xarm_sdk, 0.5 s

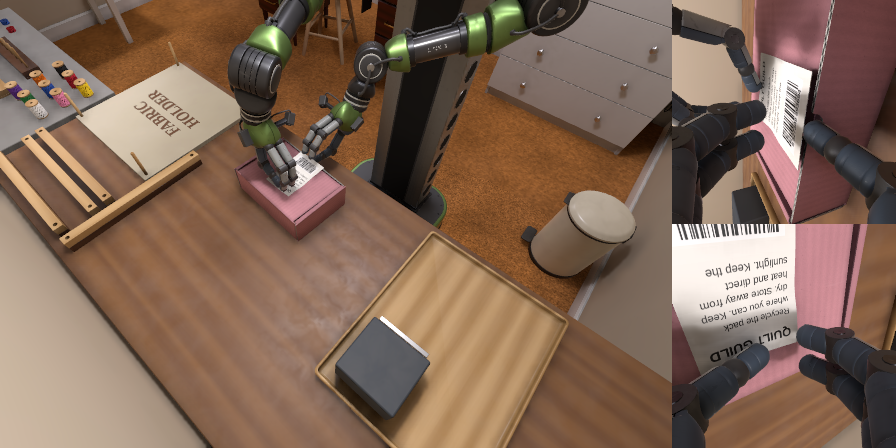R 533 0 95, 14 52 -84, 1 85 53, 19, tips 0 -19 146, 12 17 147, -12 17 146. L 425 -2 91, 91 -9 -41, -41 3 -91, 26, tips 0 22 145, 12 -21 147, -12 -21 147. Base. Camera 837 398 690, -42 -33 -84, -64 77 1
right.set_servo_cartesian([533.1, 0.1, 95.4, 148.1, 6.6, 175.1])
right.set_gripper_position(127)
right.move_thumb(0.0, -18.8, 145.6)
right.move_index(11.5, 17.0, 146.8)
right.move_middle(-11.5, 17.3, 146.4)
left.set_servo_cartesian([424.6, -1.9, 90.6, -114.3, -0.8, -95.5])
left.set_gripper_position(173)
left.move_thumb(0.0, 22.2, 145.0)
left.move_index(11.5, -20.6, 146.6)
left.move_middle(-11.5, -20.7, 146.6)
base.move(0.0, 0.0, 0.0)

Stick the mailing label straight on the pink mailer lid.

right.set_servo_cartesian([528.8, -1.1, 85.3, 148.2, 5.8, 175.1])
right.set_gripper_position(269)
right.move_thumb(0.0, -39.6, 149.5)
right.move_index(11.5, 17.4, 146.9)
right.move_middle(-11.5, 17.1, 147.0)
left.set_servo_cartesian([443.0, -2.9, 94.1, -114.0, -0.8, -95.4])
left.set_gripper_position(171)
left.move_thumb(0.0, 21.2, 146.3)
left.move_index(11.5, -20.7, 146.6)
left.move_middle(-11.5, -21.0, 146.5)
base.move(0.0, 0.2, 0.0)
